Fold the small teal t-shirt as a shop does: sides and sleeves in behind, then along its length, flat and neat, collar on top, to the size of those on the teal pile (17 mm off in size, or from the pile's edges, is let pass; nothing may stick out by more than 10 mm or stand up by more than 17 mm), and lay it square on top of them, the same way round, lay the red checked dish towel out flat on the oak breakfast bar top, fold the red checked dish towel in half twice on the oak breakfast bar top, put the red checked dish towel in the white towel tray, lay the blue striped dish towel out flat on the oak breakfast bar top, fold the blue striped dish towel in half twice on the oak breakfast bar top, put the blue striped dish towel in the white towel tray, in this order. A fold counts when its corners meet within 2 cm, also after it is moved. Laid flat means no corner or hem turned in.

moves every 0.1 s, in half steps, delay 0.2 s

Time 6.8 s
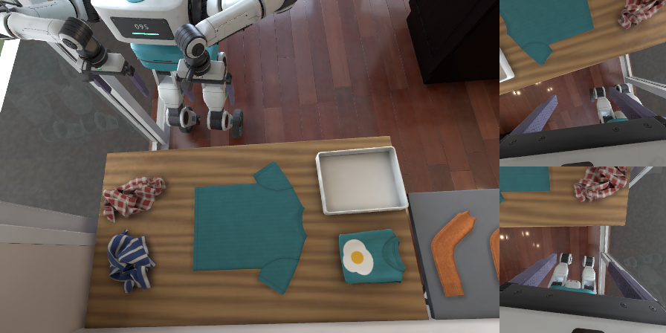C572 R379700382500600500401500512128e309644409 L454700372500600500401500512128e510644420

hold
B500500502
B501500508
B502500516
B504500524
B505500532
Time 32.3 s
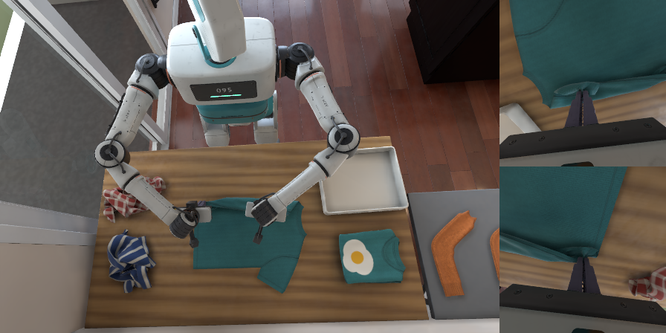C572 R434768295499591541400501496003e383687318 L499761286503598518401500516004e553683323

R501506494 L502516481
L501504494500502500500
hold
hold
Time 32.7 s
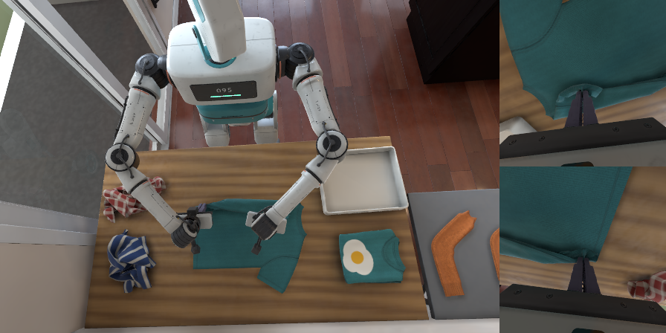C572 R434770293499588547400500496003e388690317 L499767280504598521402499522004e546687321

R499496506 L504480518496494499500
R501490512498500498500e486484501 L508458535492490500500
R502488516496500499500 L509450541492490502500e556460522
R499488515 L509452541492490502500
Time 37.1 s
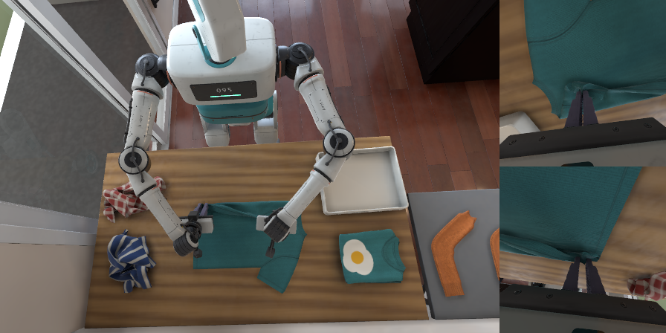C572 R434771293498582557400501496015e397695316 L507768279502598520401500511004e551687323

R498504484494500499505
R498502482494500499500
R498504482494500499500
R498504484494500499500
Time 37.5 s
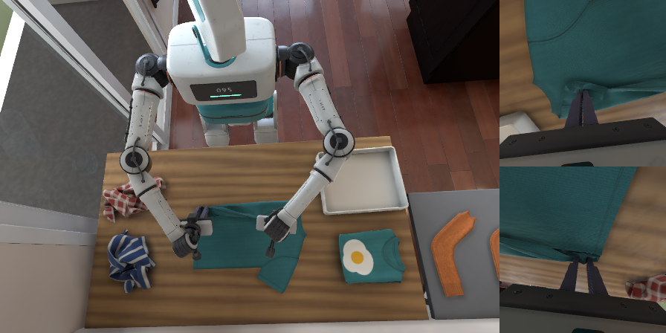C572 R433772289499584554400501496020e398694316 L507768279502598520401500511004e551687323

R499504486494500501500
R498504490
R499502496498500500503
hold
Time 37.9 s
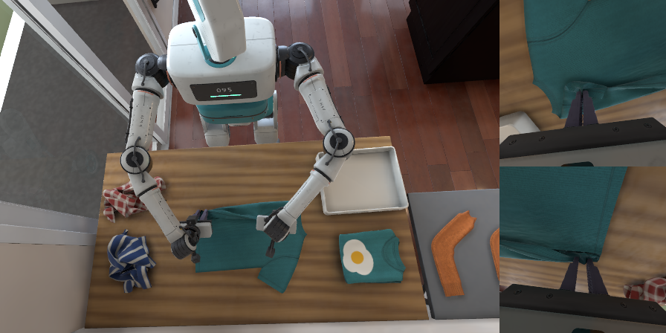C572 R433772287498586551400500496020e398694315 L507768279502598520401500511004e551687323

hold
hold
hold
R500504500500500500497
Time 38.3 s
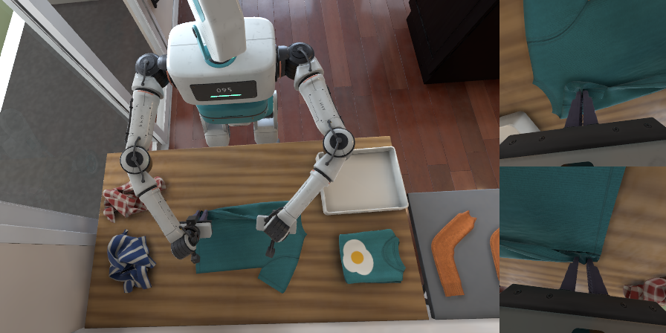C572 R433772287498586550400501496023e398694315 L507768279502598520401500511004e551687323

hold
R500502500
R500502500500500500496
hold
R500502500500500500503
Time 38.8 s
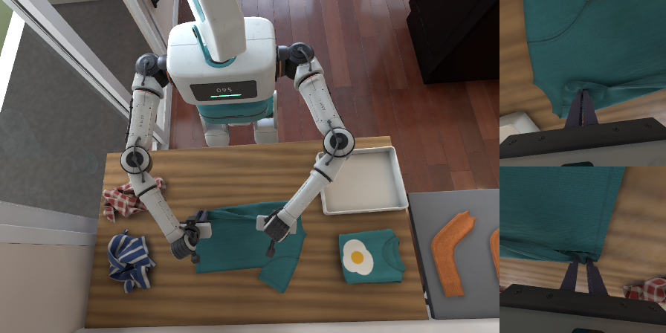C572 R433772286499586550400501496019e398694315 L507768279502598520401500511004e551687323

R498504502
R499504513
R498502521
R497502525
R498502527
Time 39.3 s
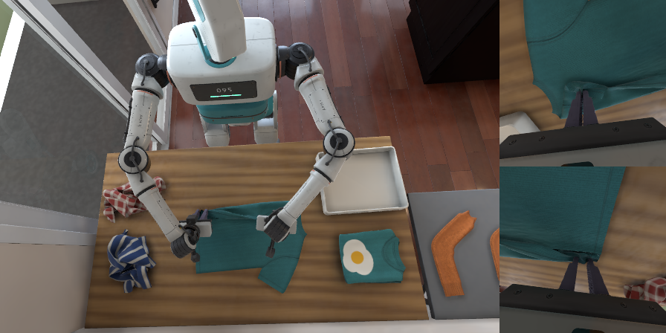C572 R433772289499586550400501496022e395693316 L507768279502598520401500511004e551687323

R500502527
R499500523500500500507e480488502
R497496513
R495490505498500500506
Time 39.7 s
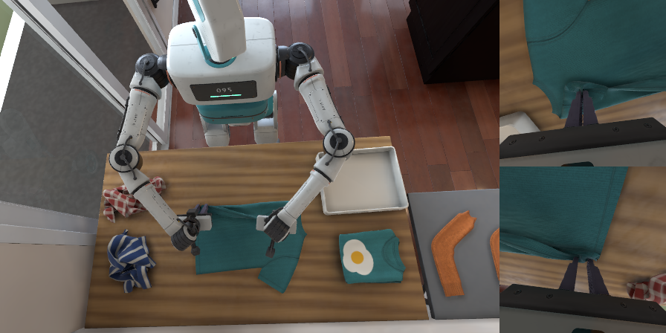C572 R433772293499587550400501496029e390692316 L507768279502598521401500511004e551687323

R496488501496500499500
R495486497492500500500
R496478491484500500500
R499470486477500499503
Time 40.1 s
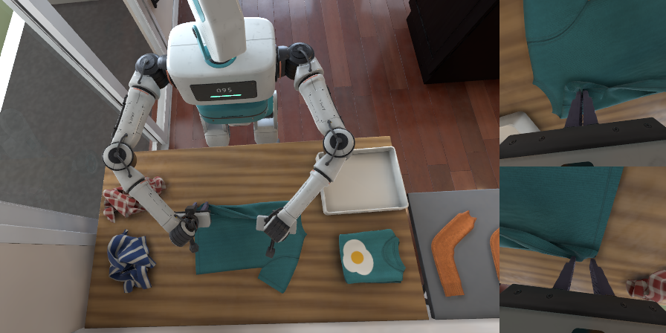C572 R432770294499589547400500496035e386688317 L507768279502598521401500511004e551687323

R498468484475502497500
R498468482473500498500
R498470482473500498500
R499474486477500499500
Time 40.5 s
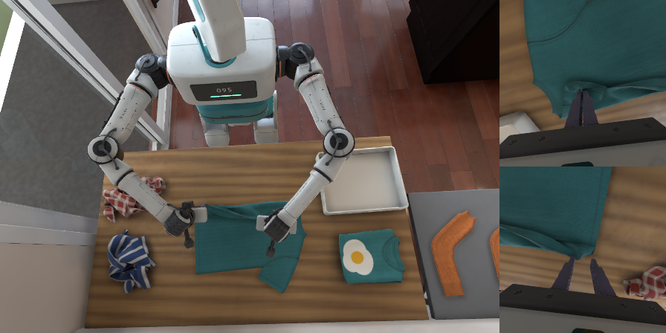C572 R431764291500595531400501496038e379682319 L507768279502598521401500511004e551687323

R498484492487500499500
R500496498498500500503
hold
R500502502500500500500
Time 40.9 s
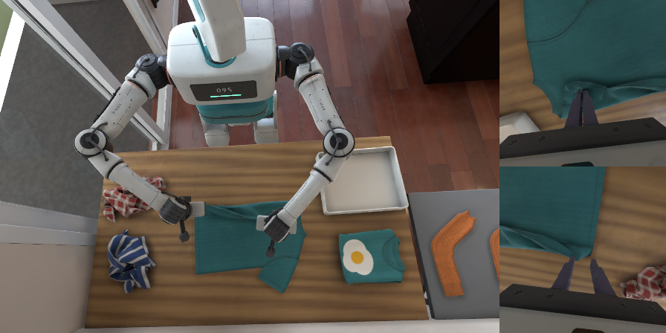C572 R431759289500598518400501496038e373677322 L507768279502598521401500511004e551687323

R500500500
hold
hold
R506512517494500499496 L500502498500500500508
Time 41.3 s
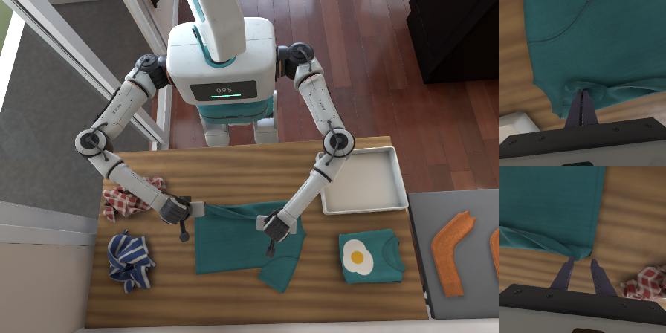C572 R431759289500598518400501496041e373677322 L507768279502598520401500511004e551687323

R511524532488500501492 L499502496498500500520
R513528538485500499500
R513528538485500499489 L502500498496500501523
R513528540485500499500e487496507 L501500496
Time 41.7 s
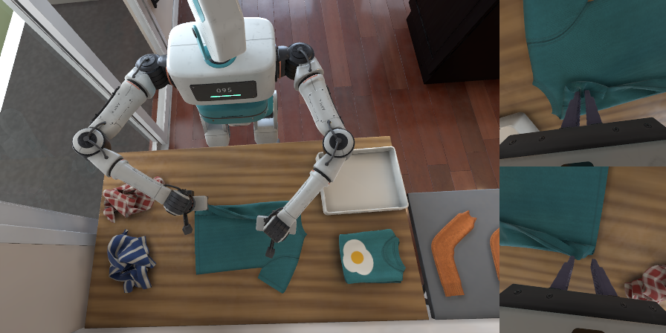C572 R433763294500599510400500496041e370677324 L507768278502598520401499511024e551687323

R512528536487500499500e495498503 L501500496496500499505
R507528523491500498500e498506500 L501502494494500499500
R502528510 L500500492492500502500
R502516489 L499496496494500501500
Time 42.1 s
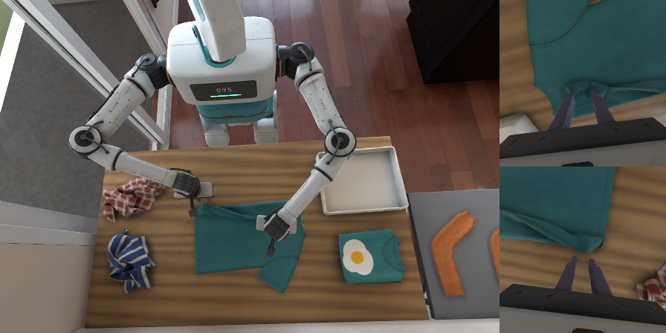C572 R435769301500600501400500496030e368677325 L507768277502599517401500511040e552687323

R502506471 L500494500494500501500
R503500467 L500492502494500501500
R501500467 L500492502496500499500
R501500467 L498490500496500499500
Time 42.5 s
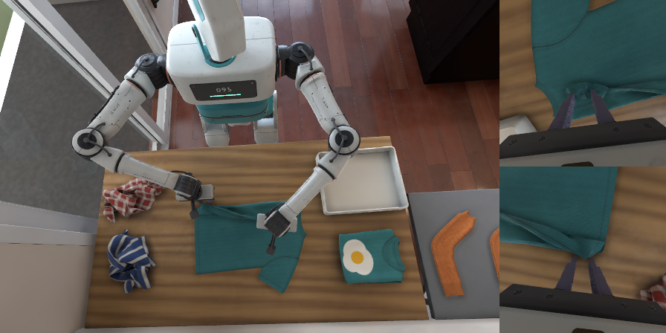C572 R436772297501600500400501496030e370679324 L507767277501599511401499511040e556685324

R502500465 L498492500494500501500
R502500465 L500492502494500501500
R501500467 L500492502496500501500
R501500467 L498492502496500501500
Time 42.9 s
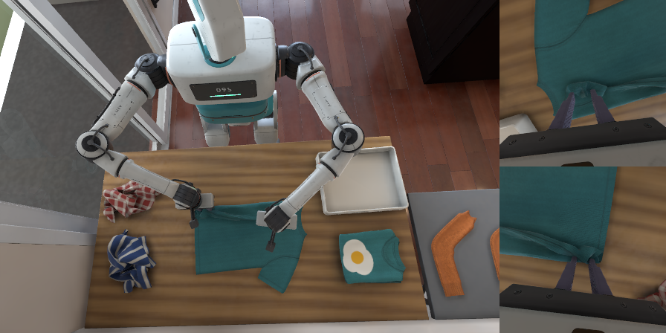C572 R436772289501600501400501496030e373680322 L507765277501600507401500511040e558684325

R502500465 L498492502496500501500
R502500465 L498492502494500501500
R502500465 L500490500
R500500465 L500490500496500499500
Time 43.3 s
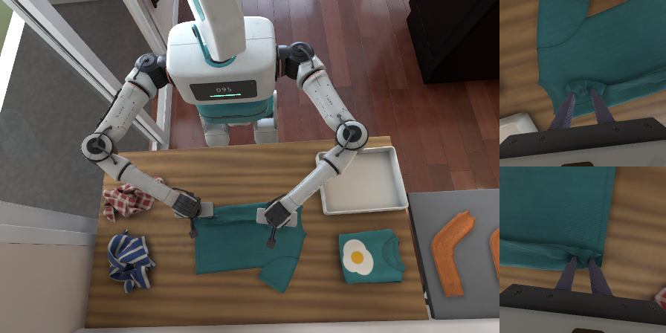C572 R436772283501600501400501496030e375681321 L506763278500600504401499511040e559683326

R501498467 L498492502496500499500
R501482467 L499492504
R503466467 L501490504
R502458465 L499488506
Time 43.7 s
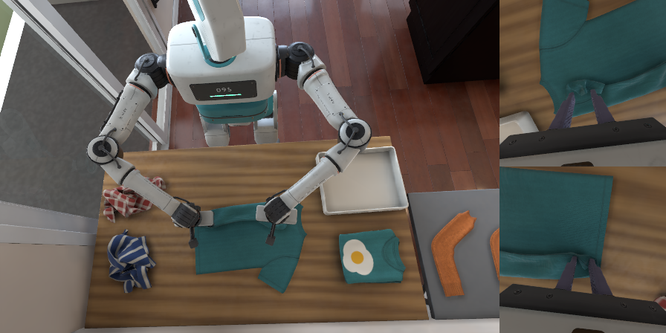C572 R436771275501600501400501496030e379682320 L506761278500600501401500511040e561681327

R501460467 L499490506
R500474482 L501494504
hold
hold
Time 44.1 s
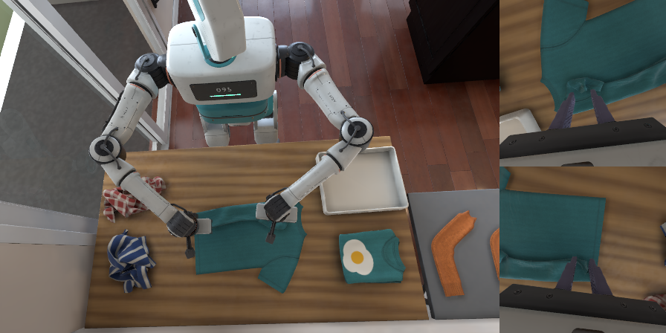C572 R437762268501600501400501496030e383680318 L506759279500600501401500511040e562680327

hold
R498502502500516500500 L498502502498486502497e502492502
R497502505500530500500 L499504506498474502500
R495502507500534500500e495490503 L502504508498472502500
R495502507500534500497 L504504507498472502497
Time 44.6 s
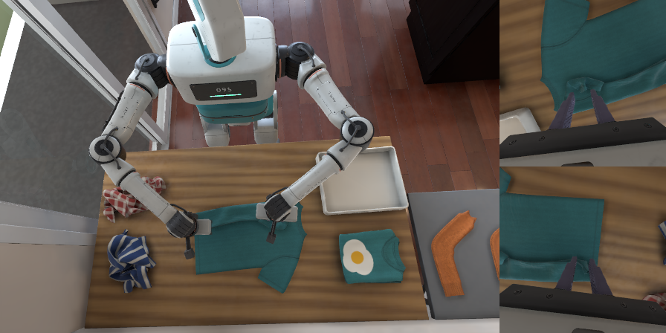C572 R436763268501600500400501504030e382679319 L506759279499600500400499503038e563679328

R497500507500534500500 L502504508498470500500
R497502507500534500500 L499502506498470500500
R495502507500534500500 L500504508498472502500
R495502507500534500500 L502504508498472502496
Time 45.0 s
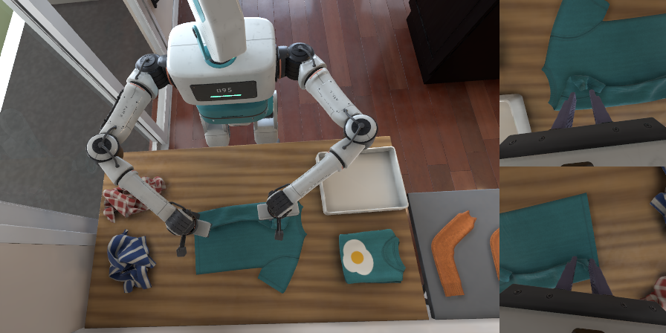C572 R436763270501600500404501527027e381678319 L507760281498600499401498484034e565680329

R497502507500534500500 L502504508500470502500
R497502507500534500500 L502504508500470502500
R495502507500534498497 L502506508498472502500
R495502507500534498500 L502506508498472502497
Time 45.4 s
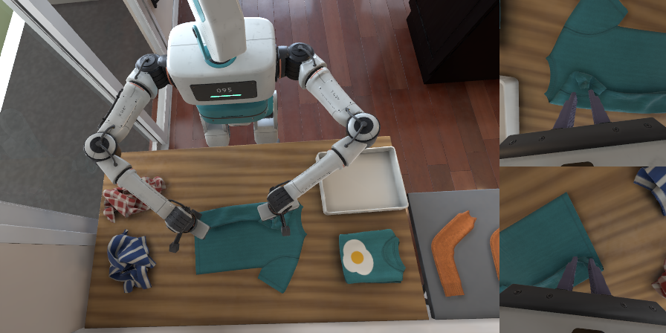C572 R435764271501600500416501554027e379677320 L507761283497600497409496459030e567680330

R498502509500534500500 L502504508498472502500
R497502507500536500496 L502504508498472500500
R497502507500534500500 L501504506498470500500e503490503
R495502507500534500500e497490503 L499504506500470502496
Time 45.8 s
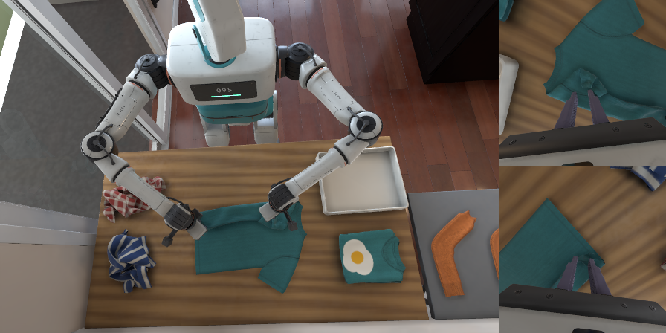C572 R434764273501600499431502572025e378677320 L507762284496600496418494443027e569680331

R496502509500534500500 L502502508500472502500
R497500507500534500500 L502504508498472502500
R495502507500534500500 L502504508498472502500
R495502507500534500497 L502504508498470502496
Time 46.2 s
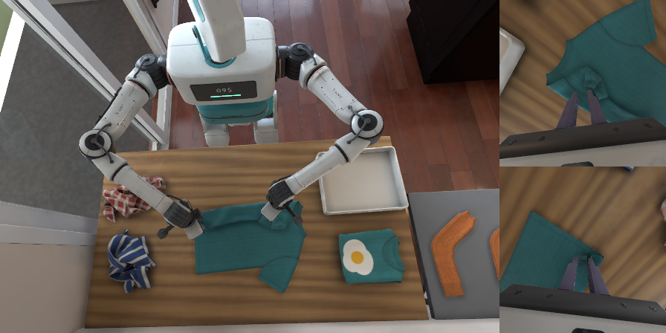C572 R433764274501600498453502588023e377675321 L507763286497600494434494426023e570679332

R497502507500534500500 L500504508498470502500
R497502507500534500500 L500504508498472502500
R495502507500534500500 L502504508500472500500
R495502507498534498500 L502504508500472500496
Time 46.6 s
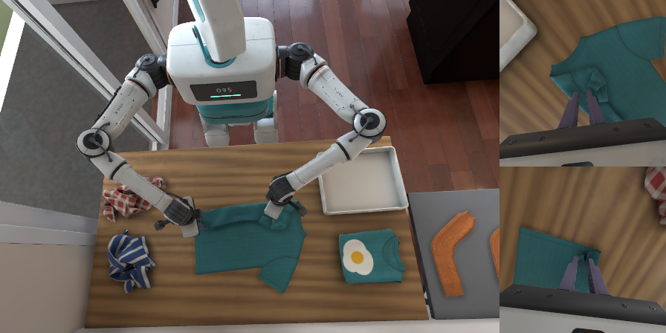C572 R433765276501600498478502597023e376675322 L508764288497600492452491412019e571679333

R497502507498534498500 L502504508498472502500
R497504507500532500500 L502506508498472502500
R499512504500520500500 L501514504
R498522502 L500524500500496500500
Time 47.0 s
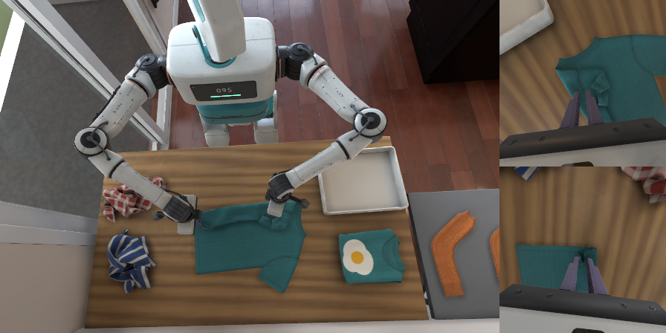C572 R432765278501600497507503600020e374674322 L508765290497599490476490404015e572679334

R500526500 L500526500
R500526500 L500526500
R500526500 L500526500
R500524500 L500524500
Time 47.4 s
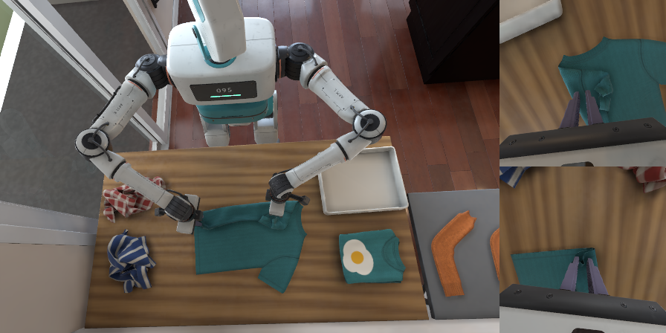C572 R432769278500600497513503599020e374676322 L508769290498599490480490403015e572681334

R500516502500500500497 L500514500
R500506502502500500508 L500506498500500500515
R500504500 L498504492504498499500
R500504498502502502518 L497504486508498498531
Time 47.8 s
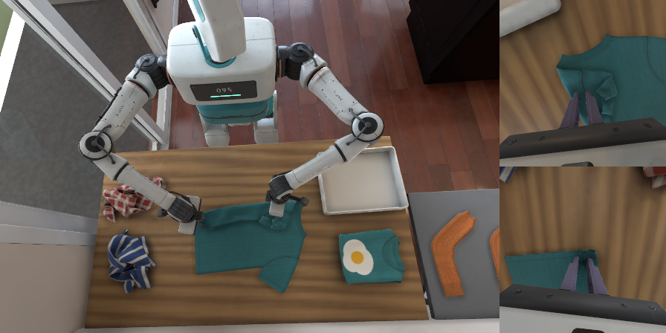C572 R432773278500600497513503599020e375678321 L508773290498599490480490403015e571683333

R500504498502504502500 L496504482508500498500
R498504498502502500527 L497504484506500499519
R498504500502502500500e502496500 L498502482504500499500
R498504500502502500510 L498504484504500499515
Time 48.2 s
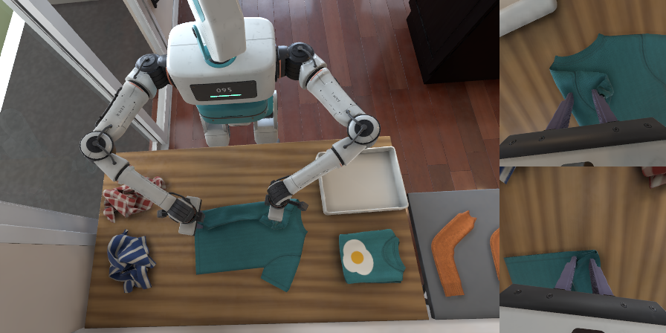C572 R432774278500600498515502599047e376679321 L507773287499600495481495402056e567684330

R498504498 L498504482
R498502498500500500509 L496502482500500500516
R498502498 L498502480500500500500
R498504498500500502510 L496504482500500500516
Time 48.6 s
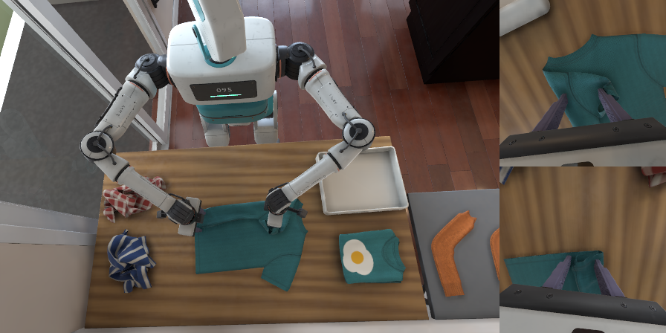C572 R431774278501600499516501599057e376678321 L507773284499600498481497402076e565685329

L496502482500500500500
R498502498500502500510 L497502484500500500515
L496502480
R498504498500500500500 L496502482500500500500
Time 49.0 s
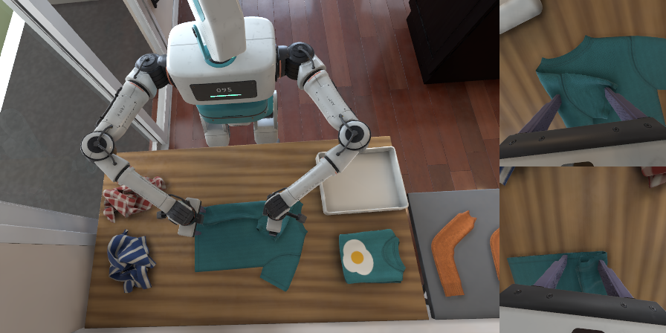C572 R431774277500600499516501599076e376678321 L506773280499600499481498402108e562685327

L499502488
hold
L500502498
hold
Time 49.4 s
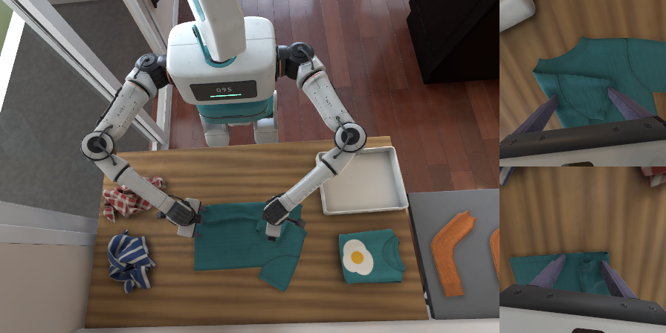C572 R431774277501600500517500599086e376678321 L506774277499600499481499402123e560686326

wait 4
R498484498 L500482498
R498464498 L500464498
R500454500 L500454500
R500456502 L500458500
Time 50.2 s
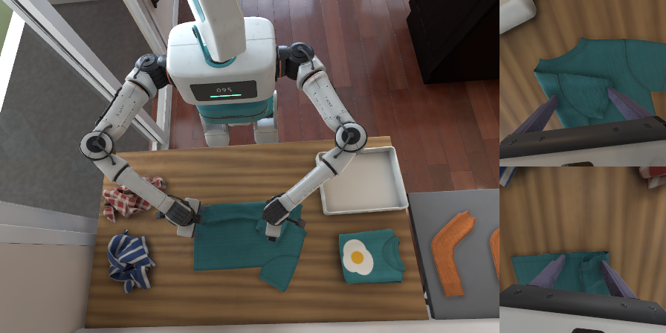C572 R431771277501600500517500599086e376678321 L506771277500600499481499402123e560685326

R500474500 L502474500
L500492500
R500500498
hold
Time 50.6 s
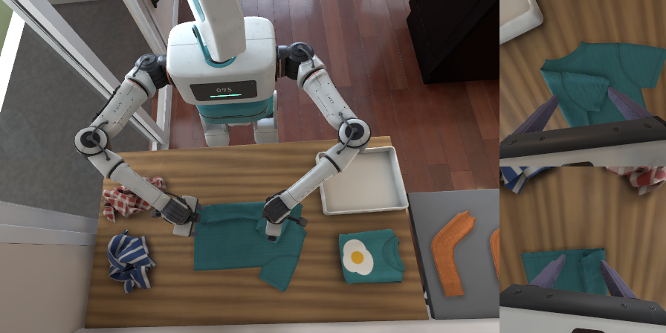C572 R431764277500600499517501599086e375674322 L506764277499600498481498402123e561681327

R502502500 L502502500500500500492
R504514501502494500500 L503514503500498500500
R509526502502490500500 L506526507502496500484
R511532502502490500500 L506532507
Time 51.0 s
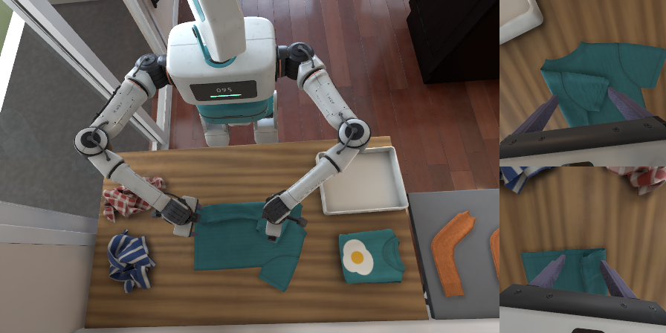C572 R431764277500600500516500599086e375674322 L506764277499600498481498402121e561681327

R510532500502488500500 L505532505502498500491
R511532502502488500500 L506530507502496500500
R509528504502490500500 L504528509
R503518522502494500500e502508498 L503518524500498500500e512498506
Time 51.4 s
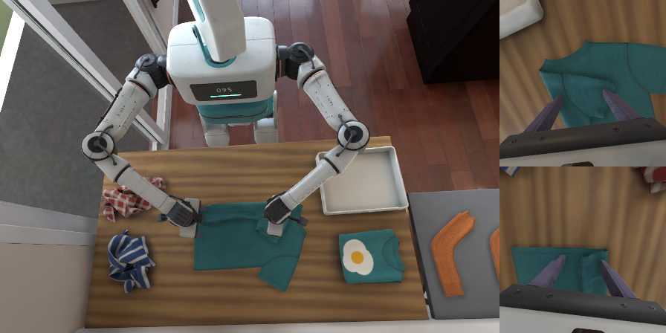C572 R433771277501600502507498600086e377678321 L507771278500600500484500401098e561684327

R499506541e483488508 L499506541
R497504552 L499502551
R497504552 L499502549
R497504550 L499504549
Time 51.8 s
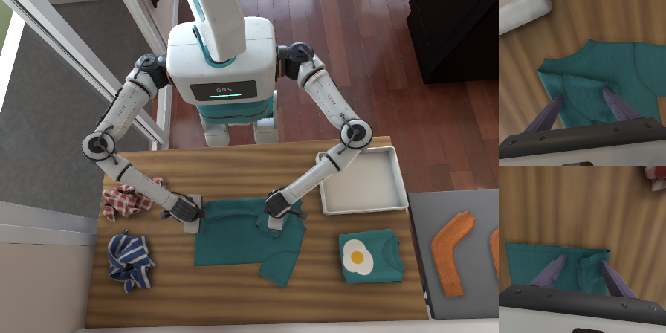C572 R434774283501600502503498600086e377678321 L507774285500600500485500401098e564685328

R495504552 L497502550
R495504552 L499502551
R497504552 L499502551
R497504552 L499502549
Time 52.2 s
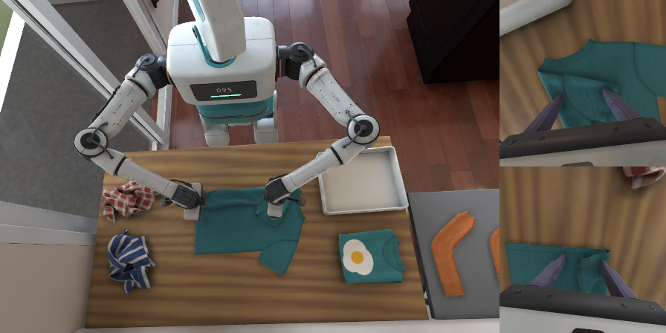C572 R434774293501600502503498600086e372676323 L507774295500600500485500401098e568684331

R495504552 L497502550
R495502552 L499502549
R497502552 L499502549
R497502552 L499502551e512494510
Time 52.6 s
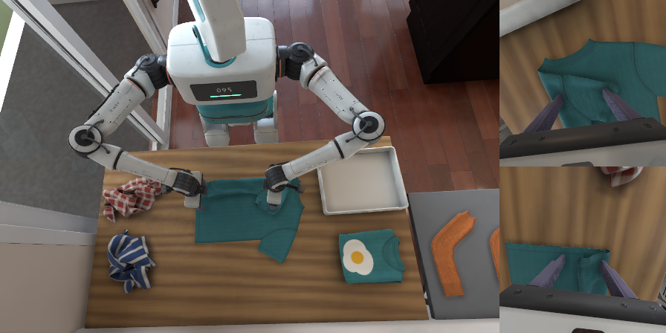C572 R433774304501600502503498600086e369675325 L506774306500600500485500401098e572683334

R496502548 L498502548e508494507
R496502530 L498502529
R499500513 L500500510
R499484504 L502484502
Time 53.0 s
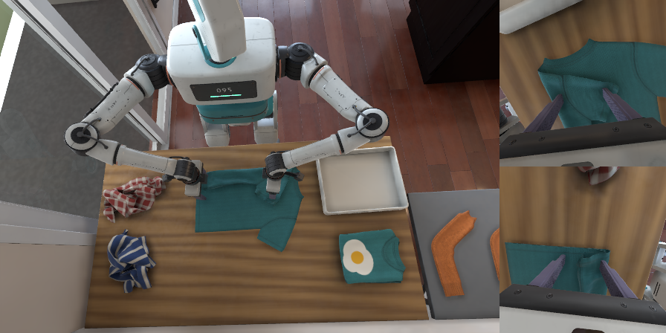C572 R433774314501600502503498600086e366674327 L506774316500600500485500401098e575682336

R498464502e497476507 L502464500
R500454500e496470509 L500454500
R500458500 L498458500
R500476500 L500476500
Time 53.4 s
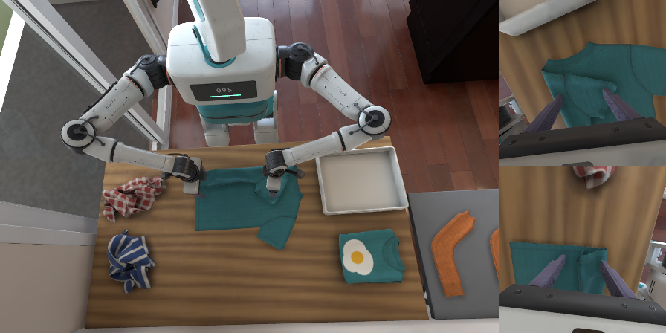C572 R433769315501600502504498600086e365672328 L506768316500600500485500401098e576680336

R500492498
hold
hold
R499504478500498500492 L499502467500496500491
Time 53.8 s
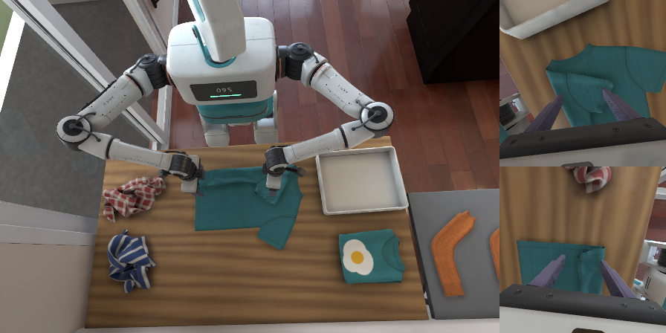C572 R433764315501600503504497600086e364669329 L506764316500600500485500401098e576678337

R496506456500498500483 L500504436500494500481
R496506446500498500500 L500508426500494500500
R496506448498496500479 L500508426500494500471
R497506449 L502506426500494500500
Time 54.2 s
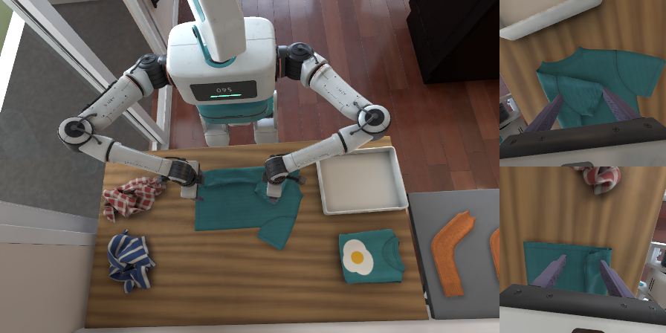C572 R432765308501600503503497600072e365670328 L506765307500600500488500401098e574678336

R496506448498498500492 L502504426498494500485e471502480
R496506448498498500500 L500504424498492500500e469500480
R496506448498498500491e516504490 L500506424498492500490
R496506448498496500500 L502506426498494500500
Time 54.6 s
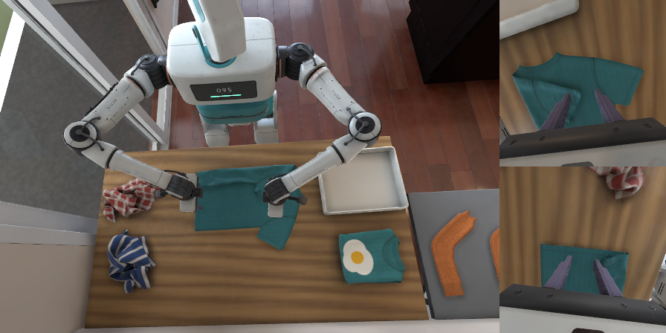C572 R431766297501600502500498600053e367672326 L506766291500600501493501400060e568680331

R496504448498496500492 L502506426498494500490
R496506448 L500506426500492498500
R496506448500498498492 L500506426498492498490
R496506448498498498500 L500506426498494500500
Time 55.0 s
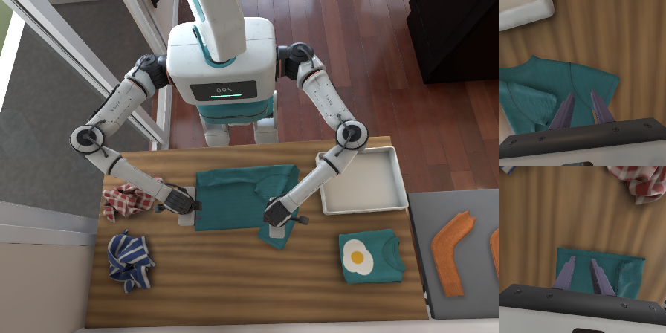C572 R431767285500600501498499600036e371674324 L506767274500600501498501400040e560682326

R498506453498498500500 L503506430498494500500
R500510471 L501512457
R500516490 L501516485
R500518498 L502518498
